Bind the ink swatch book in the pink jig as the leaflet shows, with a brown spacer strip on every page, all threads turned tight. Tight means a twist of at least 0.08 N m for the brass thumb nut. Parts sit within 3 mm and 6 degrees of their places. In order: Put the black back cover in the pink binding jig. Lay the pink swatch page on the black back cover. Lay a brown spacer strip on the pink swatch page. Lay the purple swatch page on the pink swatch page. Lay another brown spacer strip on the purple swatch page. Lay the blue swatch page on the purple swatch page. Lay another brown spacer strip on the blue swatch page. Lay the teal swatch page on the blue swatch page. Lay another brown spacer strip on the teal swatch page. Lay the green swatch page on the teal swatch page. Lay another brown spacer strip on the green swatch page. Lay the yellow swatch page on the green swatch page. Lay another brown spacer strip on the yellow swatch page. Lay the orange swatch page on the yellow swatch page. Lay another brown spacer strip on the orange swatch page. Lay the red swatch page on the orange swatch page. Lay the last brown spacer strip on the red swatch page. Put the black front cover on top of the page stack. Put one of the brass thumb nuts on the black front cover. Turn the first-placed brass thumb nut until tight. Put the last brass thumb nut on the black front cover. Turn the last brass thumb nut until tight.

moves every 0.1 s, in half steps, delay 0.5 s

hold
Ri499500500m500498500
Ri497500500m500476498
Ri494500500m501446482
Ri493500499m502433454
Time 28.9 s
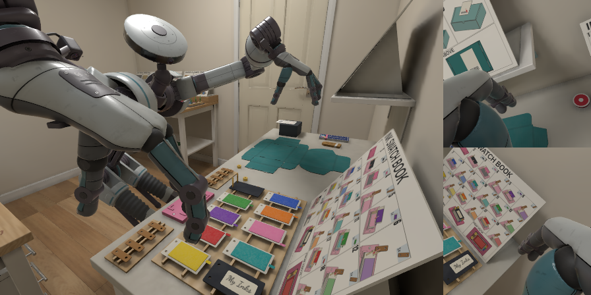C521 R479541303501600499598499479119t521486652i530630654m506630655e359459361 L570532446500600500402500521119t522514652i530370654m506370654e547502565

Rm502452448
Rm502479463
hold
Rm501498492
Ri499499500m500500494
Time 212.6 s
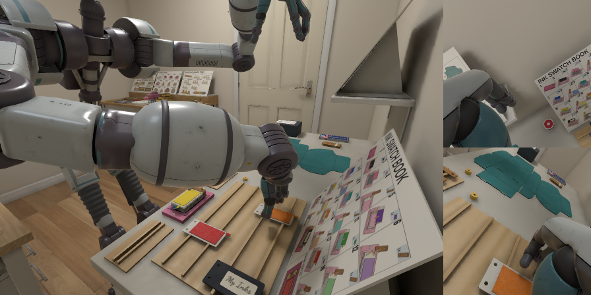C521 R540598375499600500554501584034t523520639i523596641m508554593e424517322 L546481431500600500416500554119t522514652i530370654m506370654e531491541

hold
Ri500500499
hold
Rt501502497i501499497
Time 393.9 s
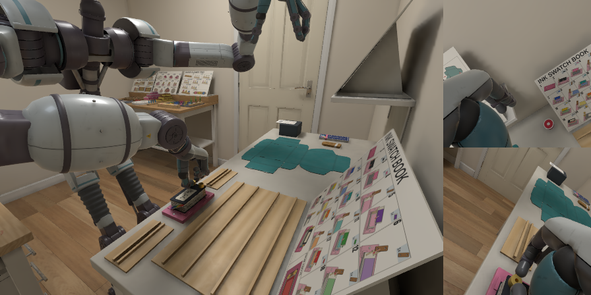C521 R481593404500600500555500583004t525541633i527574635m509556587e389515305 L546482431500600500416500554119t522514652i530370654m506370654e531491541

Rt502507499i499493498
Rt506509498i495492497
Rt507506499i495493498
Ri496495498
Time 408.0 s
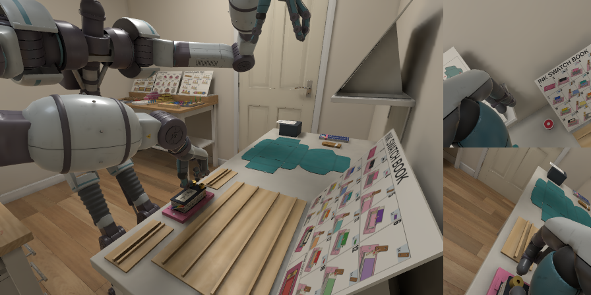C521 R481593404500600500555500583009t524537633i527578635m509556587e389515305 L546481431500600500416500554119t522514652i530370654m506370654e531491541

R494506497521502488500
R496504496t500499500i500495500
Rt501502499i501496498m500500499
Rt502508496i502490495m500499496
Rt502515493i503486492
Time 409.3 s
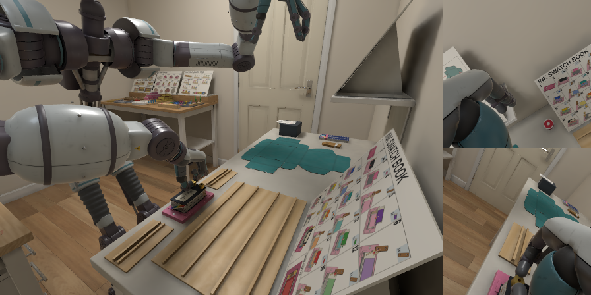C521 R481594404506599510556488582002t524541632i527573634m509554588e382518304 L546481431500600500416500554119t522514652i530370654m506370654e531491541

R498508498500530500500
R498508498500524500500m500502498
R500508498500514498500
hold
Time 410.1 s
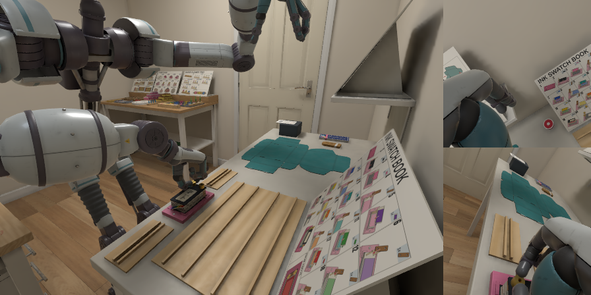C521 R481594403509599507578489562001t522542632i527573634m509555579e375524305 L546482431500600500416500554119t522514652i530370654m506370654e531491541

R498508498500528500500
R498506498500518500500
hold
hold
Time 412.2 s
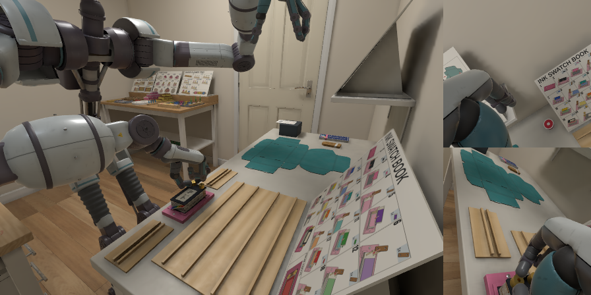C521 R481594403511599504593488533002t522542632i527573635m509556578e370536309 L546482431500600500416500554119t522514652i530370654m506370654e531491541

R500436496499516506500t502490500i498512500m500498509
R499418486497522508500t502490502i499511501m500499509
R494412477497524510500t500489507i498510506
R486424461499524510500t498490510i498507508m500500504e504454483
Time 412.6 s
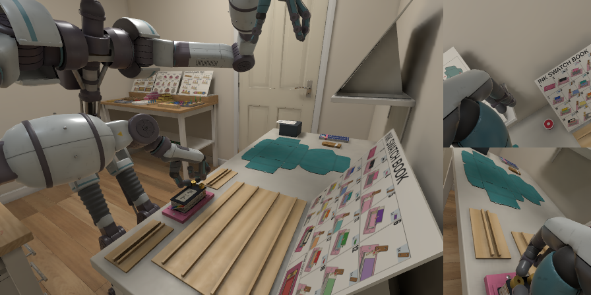C521 R481592403511599504593488534005t522540632i527575635m509556578e370535309 L546481431500600500416500554119t522514652i530370654m506370654e531491541

R483444449499522510500t496493508e486452481
R480466444497518508500t499497504i499503505
R481484450497516506500i499502502
R486496457499512506500
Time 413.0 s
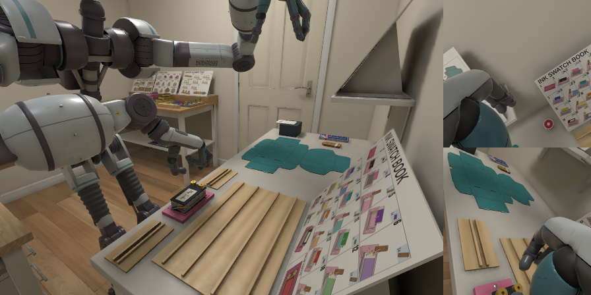C521 R480579402508600502597491524023t523528633i525589635m509554588e374531307 L546481431500600500416500554119t522514652i530370654m506370654e531491541

R491500469500508504500t501500500
R494500482498506502500
R497500494
hold
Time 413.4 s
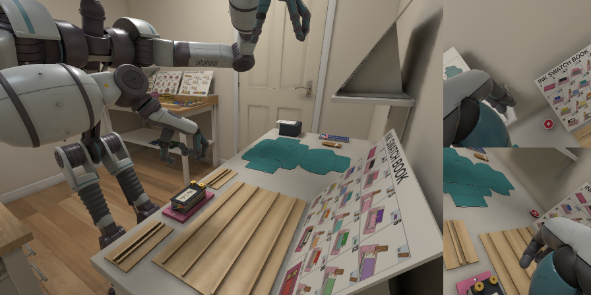C521 R477566392503600501600497509037t521518643i523596643m509554592e371522304 L546481431500600500416500554119t522514652i530370654m506370654e531491541

hold
hold
hold
hold
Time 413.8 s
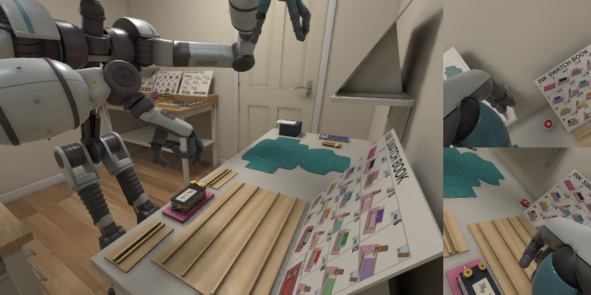C521 R474566385500600500600500502038t522518643i522598644m509554592e366520303 L546481431500600500416500554119t522514652i530370654m506370654e531491541

hold
hold
hold
hold
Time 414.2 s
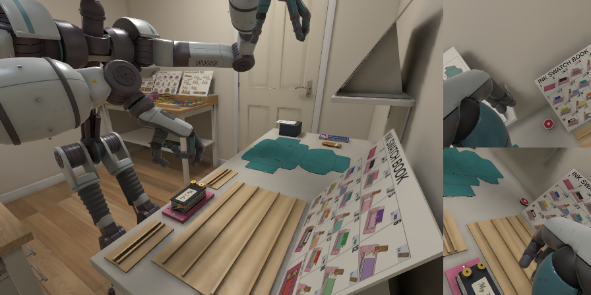C521 R474566385500600500600500501038t523518643i522598644m509554592e366520303 L546481431500600500416500554119t522514652i530370654m506370654e531491541

hold
hold
hold
hold
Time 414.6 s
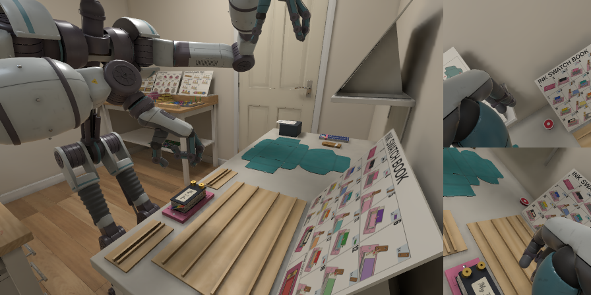C521 R474566385500600500600500501038t523518643i522598644m509554592e366520303 L546481431500600500416500554119t522514652i530370654m506370654e531491541

done
